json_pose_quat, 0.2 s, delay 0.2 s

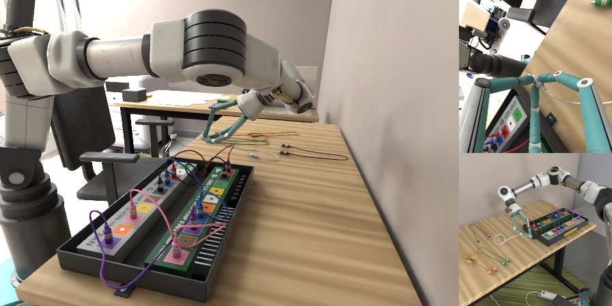R 509 -137 85, -59 49 -64, 51 -40 -77, 9, tips 0 -9 198, 11 5 199, -10 5 199. Base. Camera 186 -887 346, 44 82 -36, 89 -46 2
{"arm": {"position": [0.509, -0.137, 0.085], "rotation": [0.384, -0.817, -0.393, 0.176], "gripper": 0.009, "thumb": [0.000, -0.009, 0.198], "index": [0.011, 0.005, 0.199], "middle": [-0.010, 0.005, 0.199]}, "base": [0.000, 0.000, 0.000]}

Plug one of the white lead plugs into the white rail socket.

{"arm": {"position": [0.438, -0.173, 0.079], "rotation": [0.436, -0.799, -0.364, 0.198], "gripper": 0.000, "index": [0.002, 0.003, 0.196], "middle": [-0.003, 0.003, 0.197]}}
